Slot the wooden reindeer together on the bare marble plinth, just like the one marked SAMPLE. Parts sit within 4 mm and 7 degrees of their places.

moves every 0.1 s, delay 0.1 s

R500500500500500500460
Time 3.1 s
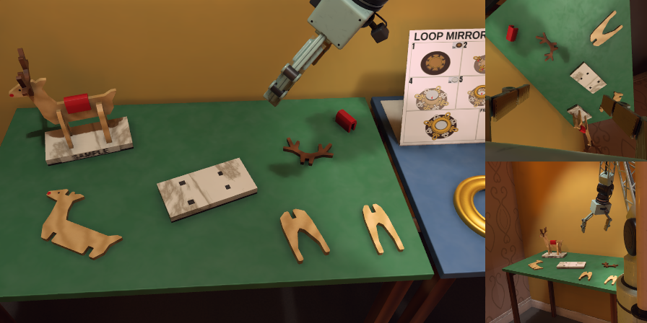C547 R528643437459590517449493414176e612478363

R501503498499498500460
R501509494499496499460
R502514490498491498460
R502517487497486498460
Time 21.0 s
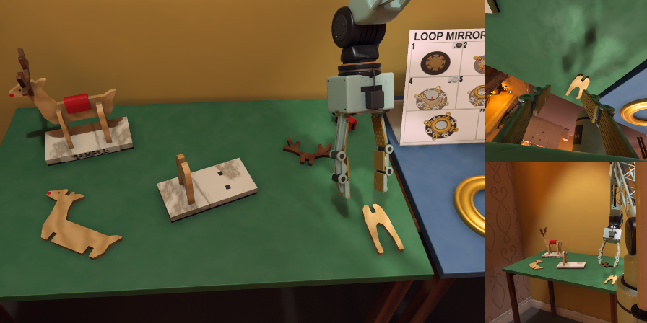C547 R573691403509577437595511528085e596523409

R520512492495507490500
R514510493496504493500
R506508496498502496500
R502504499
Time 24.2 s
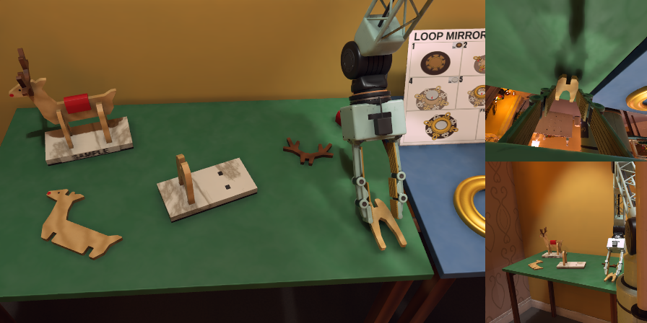C547 R582701395513571431598500518055e595531414

hold
hold
hold
R496494501501499502500
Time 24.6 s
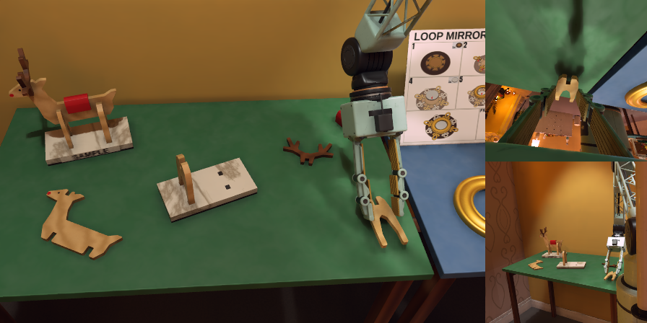C547 R582700395513571431598500518055e595531414

R492489503502497504500
R484486506505493507500
R477488508507489510500
R474489509508488511500
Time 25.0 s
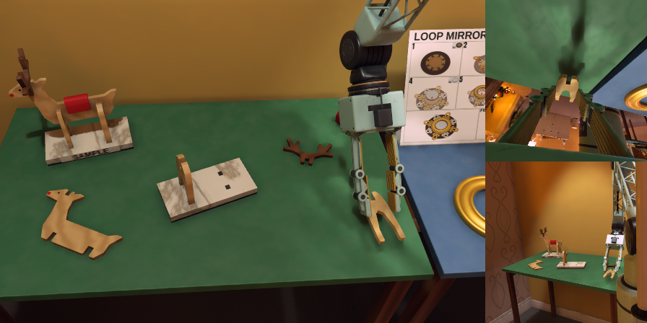C547 R577695397512575435596507526055e594524408

R474491509509488512500
R474492509508489513500
R474493509508489513500
R475494510508489513500
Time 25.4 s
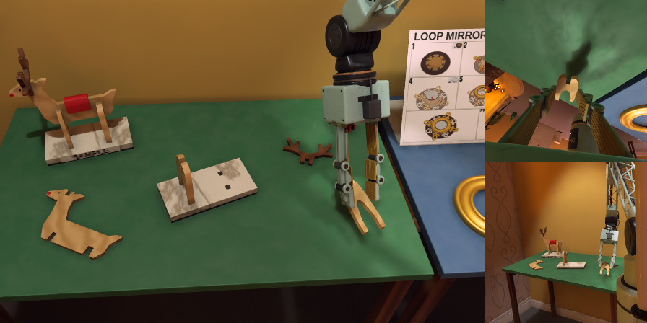C547 R566692401509584446588519544055e591517400

R474494509508488513500
R474494509508488513500
R474494509508489513500
R475495509508489513500
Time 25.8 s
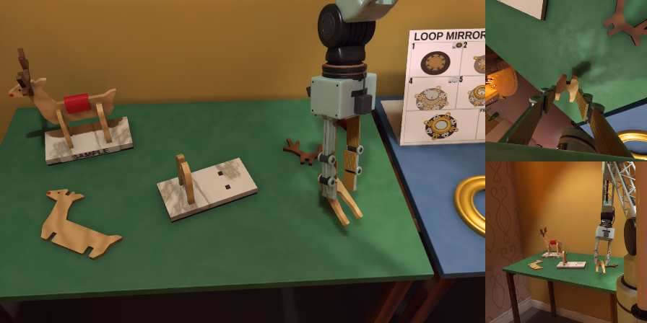C547 R554689405503590457574527562055e590511393

R475495509507488513500
R474495509507488513500
R474495509507488513500
R475495509508488513500
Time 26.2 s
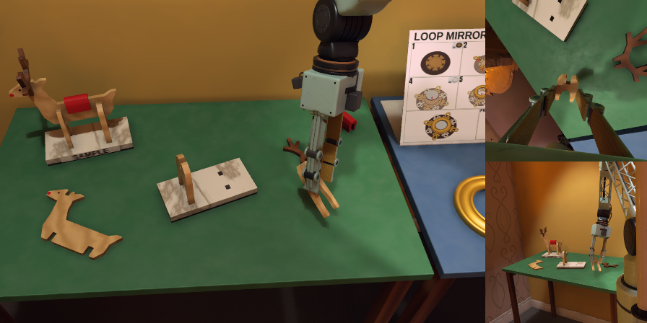C547 R543687409494594466555532577055e589508389

R475496509508488513500
R475495508507488513500
R474495508507488513500
R474496508506488513500
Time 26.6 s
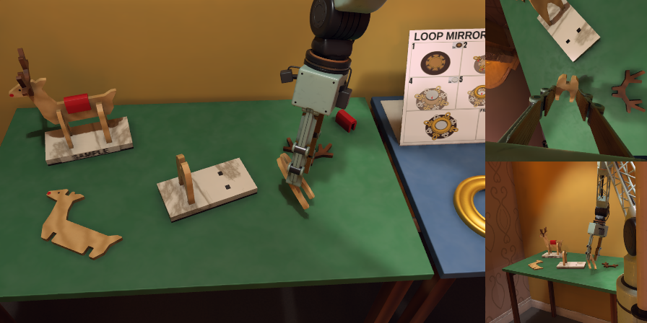C547 R532685412483595473534531589055e589506386

R475497509506488513500
R475497509506488513500
R474496508507488513500
R474497508507488513500
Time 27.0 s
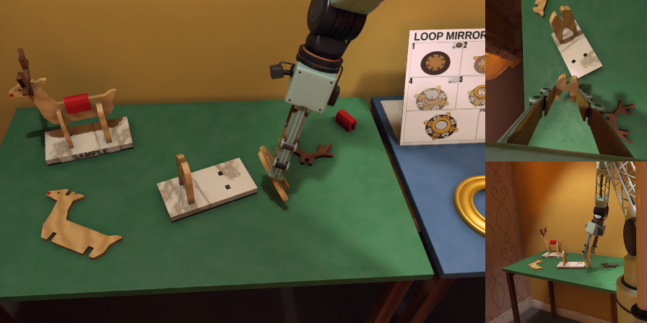C547 R521684416471593477511527596055e588506386

R474497508506487513500
R475498509506487514500
R475498509506487514500
R474498508506488513500
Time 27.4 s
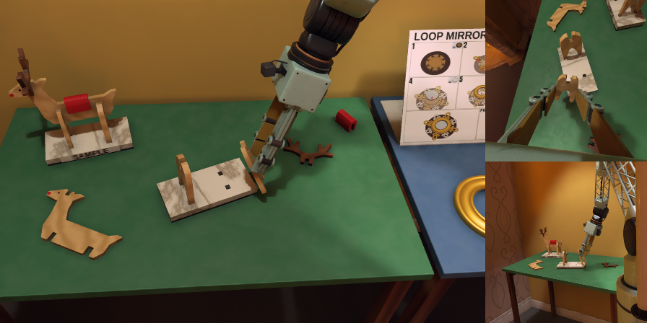C547 R510683419460589479487517598055e587509388

R474499508506488513500
R475502507505488513500
R478503507505488512500
R483506506504491510500
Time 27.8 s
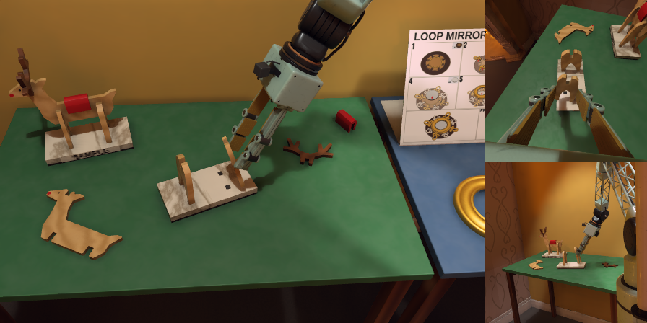C547 R500683422450584478467505594055e585514392

R488507504503494507500
R494506502
R498504500500500502500
hold
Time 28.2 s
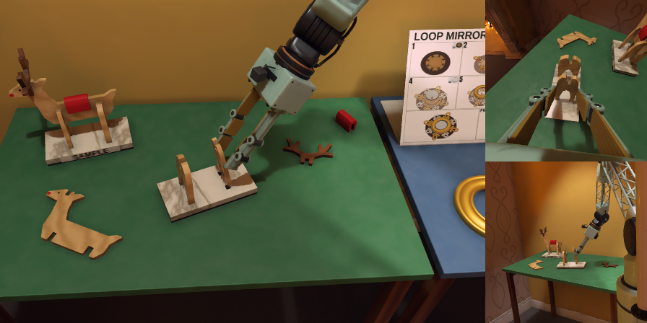C547 R495685424445580476459499591055e583518395

hold
hold
R501503501
R501506502499499500500
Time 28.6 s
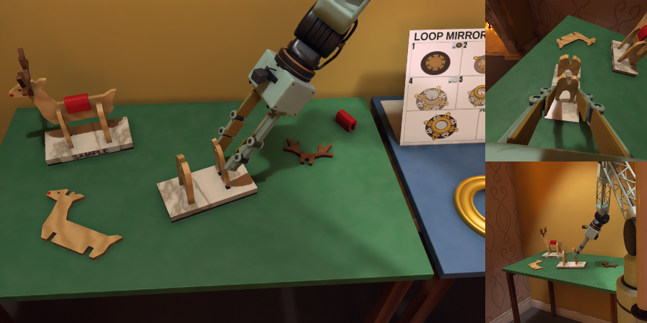C547 R495685424445580477460499592055e583518395

R500506501
R500503500500500501500
R499501500
R499501500
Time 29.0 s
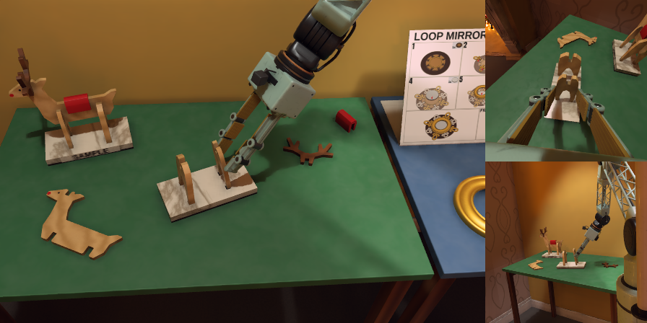C547 R496687424444579476459499591055e583520397

R498501499
R498502499
R500502500499500501500
R502503501499500503500
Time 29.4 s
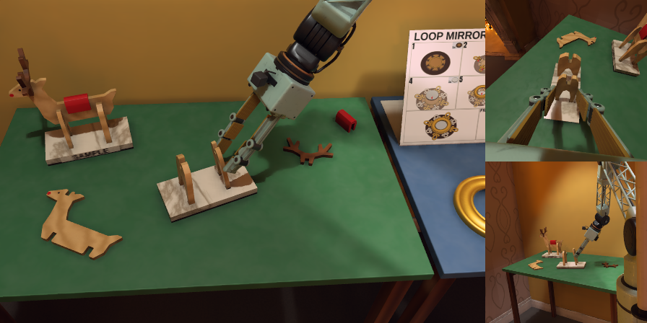C547 R495688424444579476459499591055e583520397

R504506501498500505500
R506507502497500506500
R506507503496500507500
R505507503497500506500
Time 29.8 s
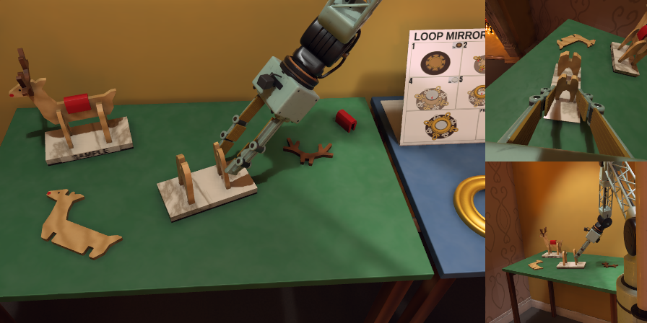C547 R497690424439574474459499591055e585525402

R503506502498500504500
R501505500499500502500
R500503500
hold
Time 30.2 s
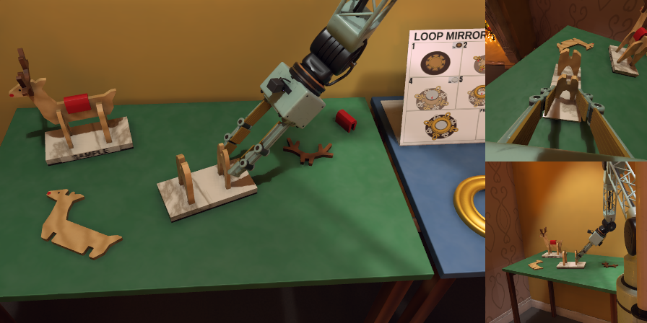C547 R498692425435570472459499591055e586528405

hold
R500502500500500500517
hold
hold
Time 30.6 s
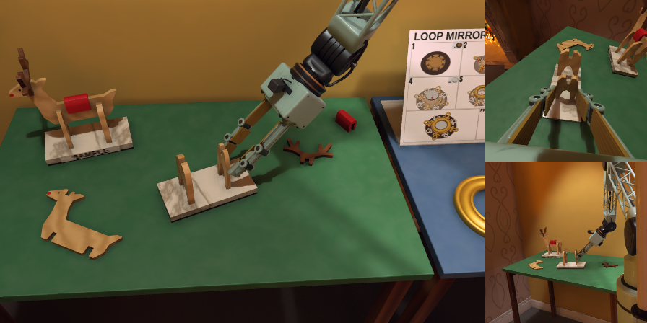C547 R498692425434570471459499591055e586528406

hold
hold
hold
hold
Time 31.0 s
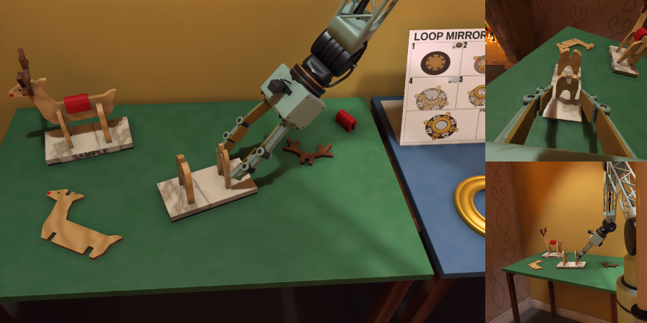C547 R498693425435570471459499591073e586528406

hold
hold
hold
hold
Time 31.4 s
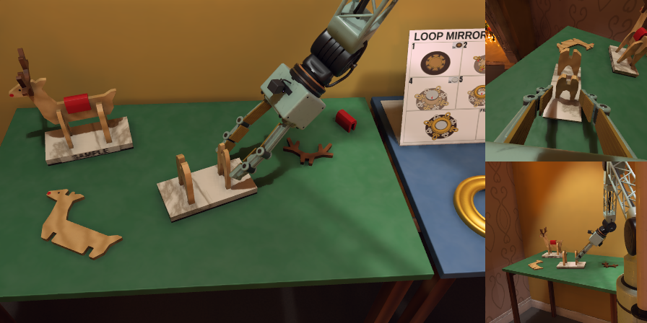C547 R498693425435570471459499591073e586528406

R503493501
R503485501500500499515
R496474498501502496500
R484469493502504491500
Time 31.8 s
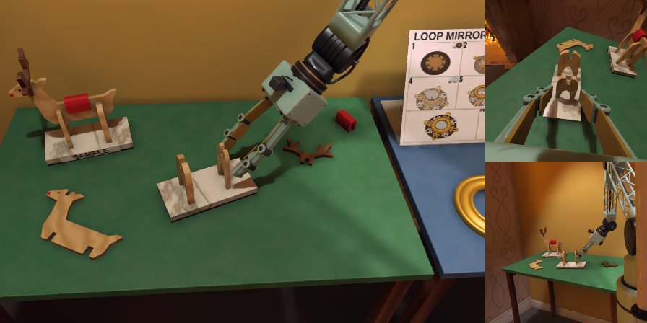C547 R499688425435571472460500592076e587523402

R473469488502506488500
R467474486502508488500
R464482484503509489500
R464485483503509490500
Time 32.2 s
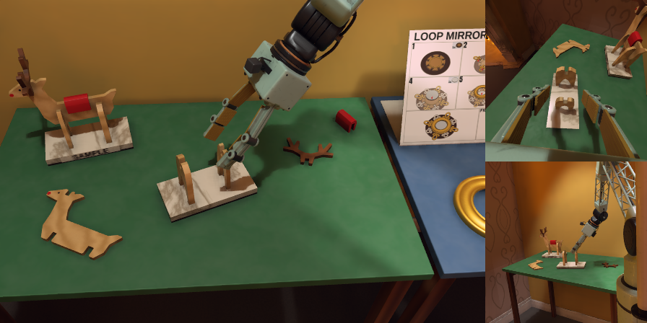C547 R487676421444580479469503595088e581512386

R463488483503509491500
R463491484503509493500
R463494483503510495500
R463498482502511496500
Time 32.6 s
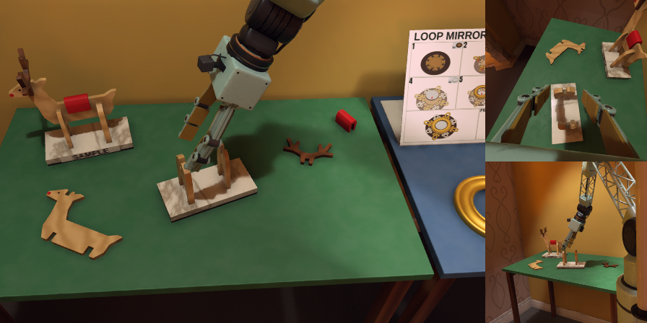C547 R472672413452587489482503598088e571509372

R463500482502510496500
R464501482502510497500
R463503482502510498500
R463504482502510499500
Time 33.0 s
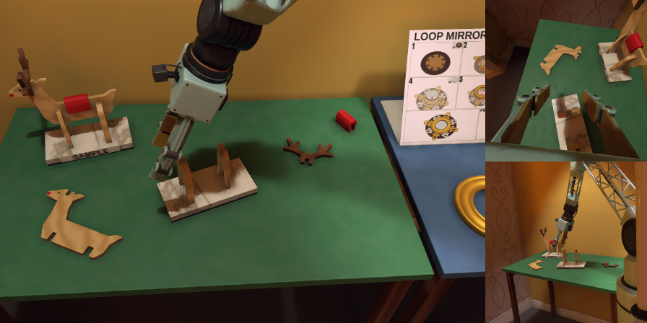C547 R456672406457590497497502600088e561512362

R463507482501510500500
R463509482501510500500
R463511482501510501500
R463513481501510501500
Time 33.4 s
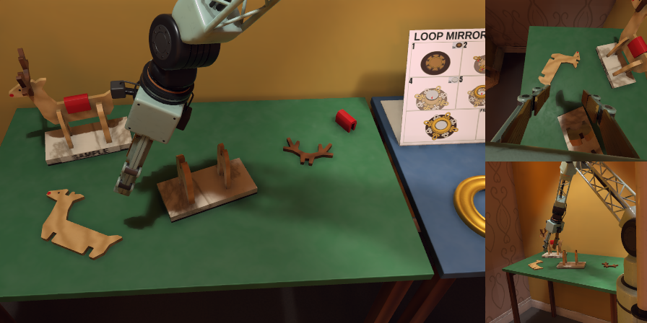C547 R440675398459591504512501599088e551519354

R464516481501510501500
R463518481501510501500
R463522482501510502500
R463524482501509502500
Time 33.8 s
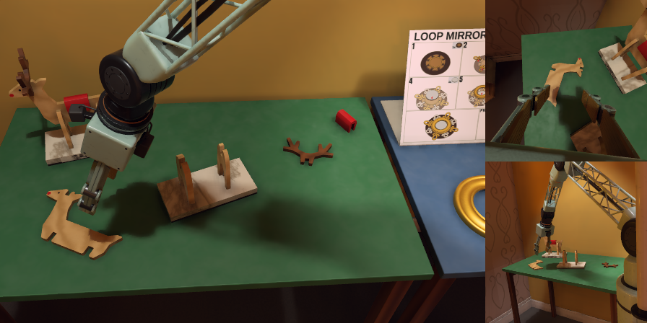C547 R425682390461591510526501597088e540529347

R466526484501508502500
R472525487501507502500
R482521491501504502500
R490516496501502502500
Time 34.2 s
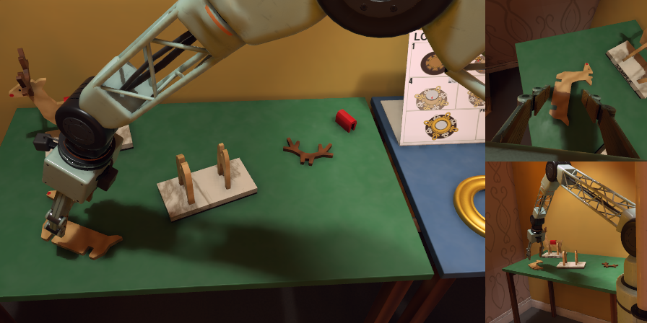C547 R411692384462591515537500593088e530542342

R496509499
R499505500
R500502500
hold
